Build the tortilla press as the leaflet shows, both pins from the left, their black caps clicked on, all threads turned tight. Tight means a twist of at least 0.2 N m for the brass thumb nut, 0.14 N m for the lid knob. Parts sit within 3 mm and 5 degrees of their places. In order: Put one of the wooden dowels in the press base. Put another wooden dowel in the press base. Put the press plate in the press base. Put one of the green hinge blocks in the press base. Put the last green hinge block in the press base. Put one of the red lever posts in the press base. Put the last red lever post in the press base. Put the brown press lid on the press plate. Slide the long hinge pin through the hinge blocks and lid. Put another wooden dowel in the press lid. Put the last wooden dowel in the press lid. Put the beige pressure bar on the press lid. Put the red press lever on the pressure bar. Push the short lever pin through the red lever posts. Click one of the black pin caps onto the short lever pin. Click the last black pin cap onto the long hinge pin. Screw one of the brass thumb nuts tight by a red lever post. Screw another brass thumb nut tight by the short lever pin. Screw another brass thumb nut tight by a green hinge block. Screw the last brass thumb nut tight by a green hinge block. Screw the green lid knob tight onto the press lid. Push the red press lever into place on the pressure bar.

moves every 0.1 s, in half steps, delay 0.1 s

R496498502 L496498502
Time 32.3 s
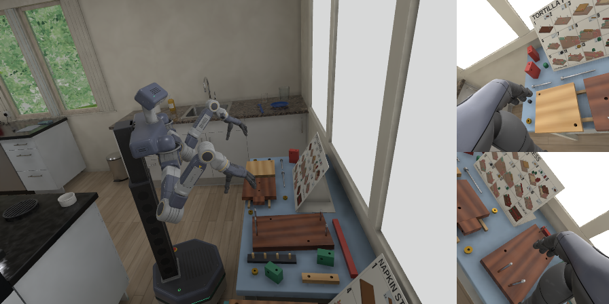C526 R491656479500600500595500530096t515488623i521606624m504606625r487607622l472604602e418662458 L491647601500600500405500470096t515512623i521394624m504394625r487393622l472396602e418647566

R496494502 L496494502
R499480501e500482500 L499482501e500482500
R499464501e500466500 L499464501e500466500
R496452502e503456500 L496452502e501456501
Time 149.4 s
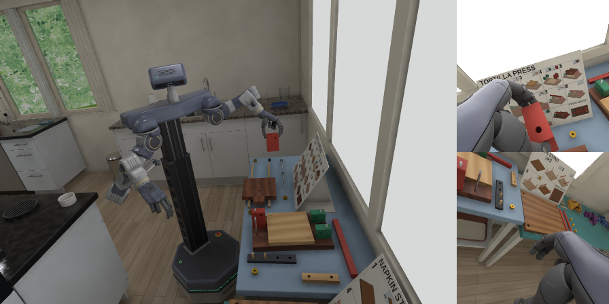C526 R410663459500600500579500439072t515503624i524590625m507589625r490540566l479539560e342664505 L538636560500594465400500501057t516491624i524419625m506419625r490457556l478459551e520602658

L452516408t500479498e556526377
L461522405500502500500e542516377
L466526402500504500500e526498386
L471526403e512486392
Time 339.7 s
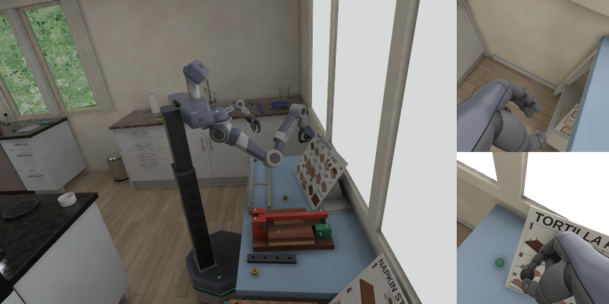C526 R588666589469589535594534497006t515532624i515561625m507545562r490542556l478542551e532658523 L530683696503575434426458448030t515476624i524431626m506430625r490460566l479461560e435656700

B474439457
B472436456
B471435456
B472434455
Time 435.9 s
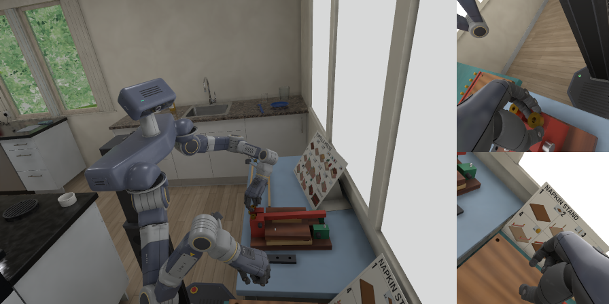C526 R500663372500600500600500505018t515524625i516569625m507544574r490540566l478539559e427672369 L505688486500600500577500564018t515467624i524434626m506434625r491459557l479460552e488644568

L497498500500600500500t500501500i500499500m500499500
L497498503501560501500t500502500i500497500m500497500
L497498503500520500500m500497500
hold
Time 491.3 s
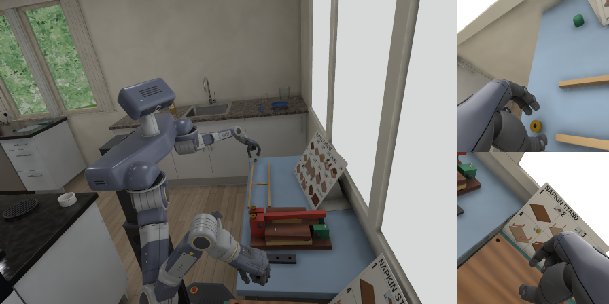C526 R500663373500600500600500505018t515524625i516569625m507544574r490540566l478539559e427672369 L516707652500600499413500450038t515480624i524427626m506427625r490460566l478461559e434646593

L502532518503488500500
L500520503
L500506497
hold
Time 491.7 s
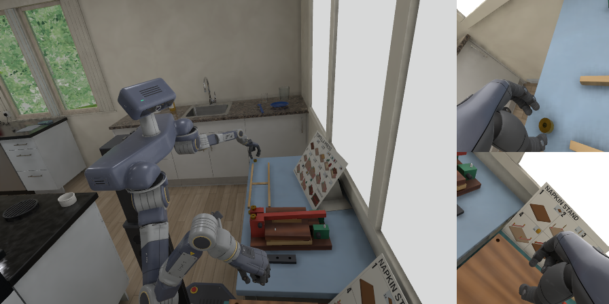C526 R500663373500600500600500505018t515524625i516569625m507544574r490540566l478539559e427672369 L517712657500600500418500443038t515480624i524427626m506427625r490460566l478461559e437647592

hold
hold
hold
L498496496
hold
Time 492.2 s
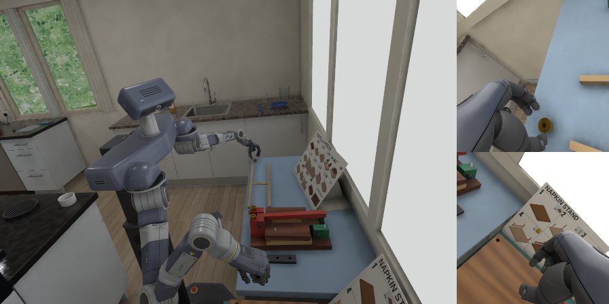C526 R500663373500600500600500505018t515524625i516569625m507544574r490540566l478539559e427672369 L517713656500600500418500443038t515480624i524427626m506427625r490460566l478461559e437647592

hold
hold
L498512496
L498528496t500496500i500505500m500505500
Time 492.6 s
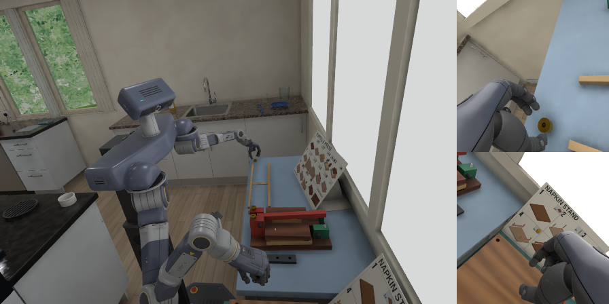C526 R500663373500600500600500505018t515524625i516569625m507544574r490540566l478539559e427672369 L517712656500600500418500443038t515480624i524427626m506427625r490460566l478461559e437647592

L497532497499500501500t500495500
L499528499t500495500i500506500m500505500
L499516499t500496500i500506500m500505500
Lt500496500i500506500m500505500
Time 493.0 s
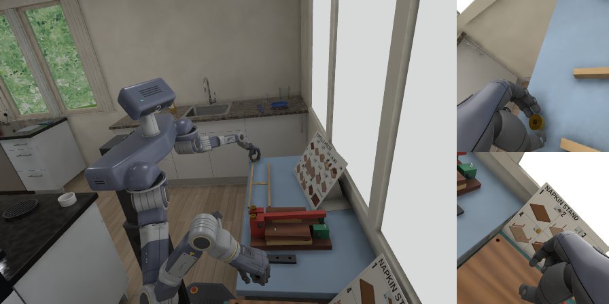C526 R500663373500600500600500505018t515524625i516569625m507544574r490540566l478539559e427672369 L517720656499600499418499443026t515474624i524433626m506433625r490460566l478461559e440650590

Lt500496500i500506500m500505500
Lt500496500i500506500m500506500
L499498499t500501500i500501500m500506500
Lt500496499i499503499m500502499
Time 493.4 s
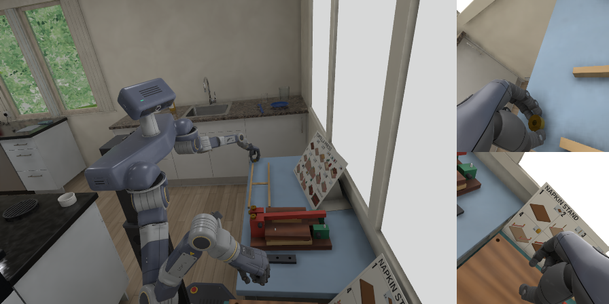C526 R500663373500600500600500505018t515524625i516569625m507544574r490540566l478539559e427672369 L517719656500600499418499443020t515473625i524438626m507438626r490460566l478461559e440650590

Lt501490497i499504498m500502498r500499498l501500498
Lt501491498i499503499m500500499r500500497
Lt501491498i499503499m500502499l501500497
L499494499i499504498r500500497
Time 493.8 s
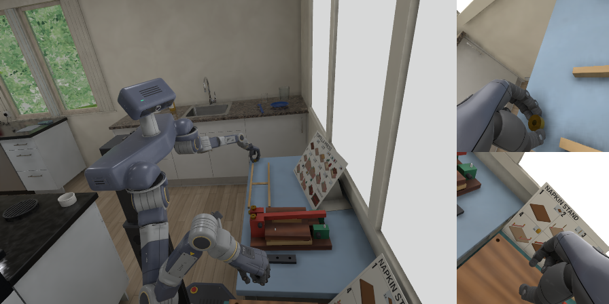C526 R500663373500600500600500505018t515524625i516569625m507544574r490540566l478539559e427672369 L517720656500600499418499443019t515472624i524438626m507437626r490460564l479460557e440650590

L499480499t500492498m499503498r500500497l500500498
L499462499i499505498l500500498
L496456499i499505499r500500497l500500498
L496462499t501492498l500499498
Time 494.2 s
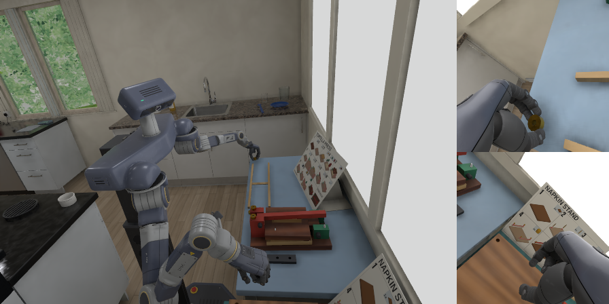C526 R500663373500600500600500505018t515524625i516569625m507544574r490540566l478539559e427672369 L517714656500600500418499443019t515471624i524438625m506437625r491460560l479460554e437648591

L499476499t501491498m500504499r499499497l500499498
Ll500499498
L499498499i499506499
Lr500499499l500499499
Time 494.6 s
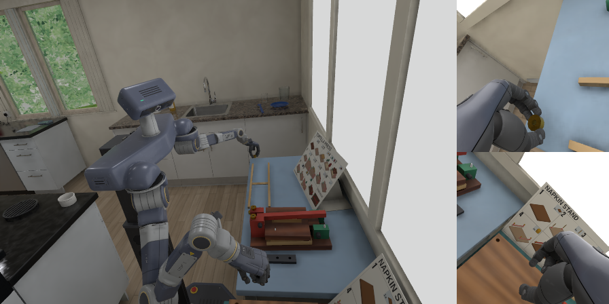C526 R500663373500600500600500505018t515524625i516569625m507544574r490540566l478539559e427672369 L517711656500600500418499443019t515471624i524438626m506437625r490459557l479459552e437647592

Ll500499499
Lt500490498r500499499
L502496486i499506498r500499499
L509492464e479498502
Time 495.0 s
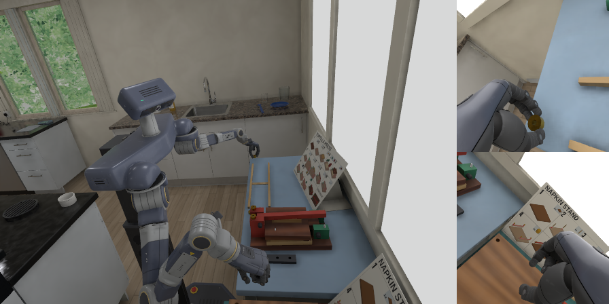C526 R500663373500600500600500505018t515524625i516569625m507544574r490540566l478539559e427672369 L517711655500600499418499443019t514471624i524438626m506437625r490458556l478458551e436647592

L517486439500502500500r500498499e469498501
L523482417t501489497e466500498
L529482403499502499500e470500496
L529482397
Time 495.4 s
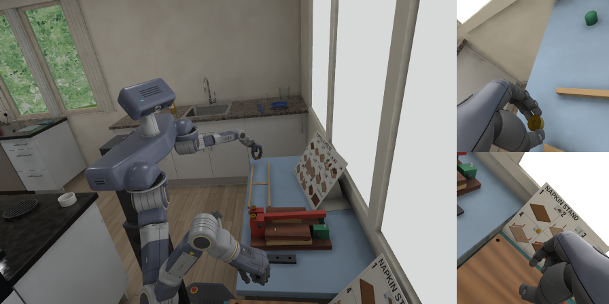C526 R500663373500600500600500505018t515524625i516569625m507544574r490540566l478539559e427672369 L521708641500600500417500444018t514471624i524438626m506437625r490457556l478458551e431647592

L529480397
L530480399
L531482397500502500500e508504500
L531482397e516502501
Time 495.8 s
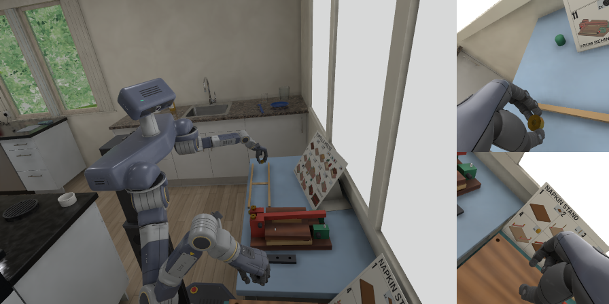C526 R500663373500600500600500505018t515524625i516569625m507544574r490540566l478539559e427672369 L528704619500600499417500444018t514471624i524438626m506437625r490457556l478458551e428648591

L530482399e521506498
L530482399e531508496
L530482399497502500500e537508496
L530480399e542508496
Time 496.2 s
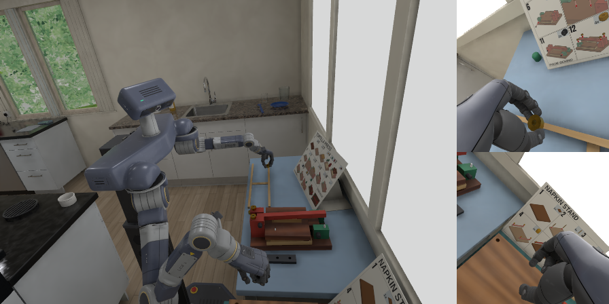C526 R500663373500600500600500505018t515524625i516569625m507544574r490540566l478539559e427672369 L535701597500600500417500445018t514471624i524438626m506437625r490457556l478458551e432650591

L530480399e551506496
L530482399e556504493
L530482399500502500500e563504489
L529482400e569502486
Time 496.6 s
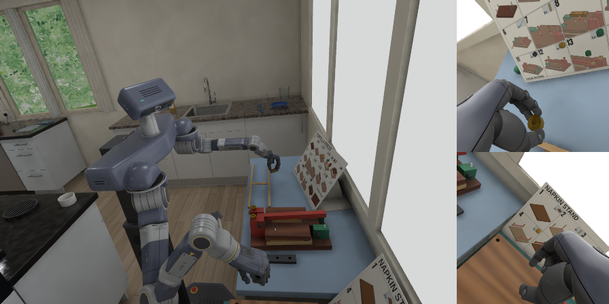C526 R500663373500600500600500505018t515524625i516569625m507544574r490540566l478539559e427672369 L541697575500600499416500445018t514471624i524438626m506437625r490457556l478458551e443651589

L529482400e573500481
L530480399499502499500e577496477
L530482399e580494471
L530482402
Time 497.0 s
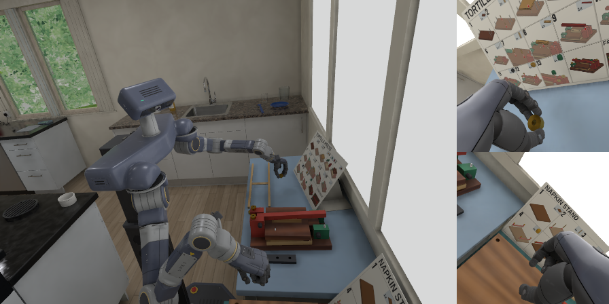C526 R500663373500600500600500505018t515524625i516569625m507544574r490540566l478539559e427672369 L548693552501600498416500446018t514471624i524438626m506437625r490457556l478458551e458651585

L529482400
L530482399500502500500
L530482399e581484444
L529480400e576480440
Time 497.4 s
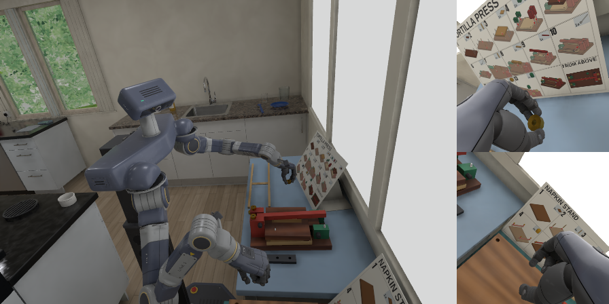C526 R500663372500600500600500505018t515524625i516569625m507544574r490540566l478539559e427672369 L555690530501600499415500447018t514471624i524438626m506437625r490457556l478458551e476650576

L529480400e572482433
L529482400499502499500e566482428
L530482402e562480424
L530482402e556478418
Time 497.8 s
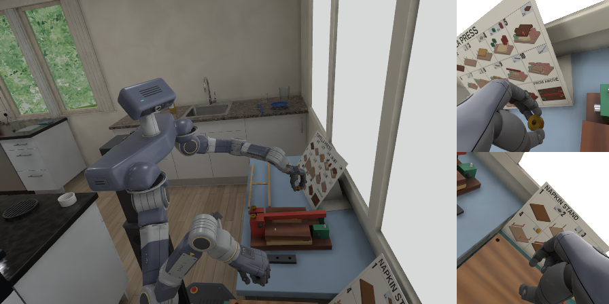C526 R500663372500600500600500505018t515524625i516569625m507544574r490540566l478539559e427672369 L561686508501600498415500448018t514471624i524438626m506437625r490457556l478458551e491646561

L529480400e550478412
L529480400499502499500e543474408
L529482400e536474404
L530480402e530470399
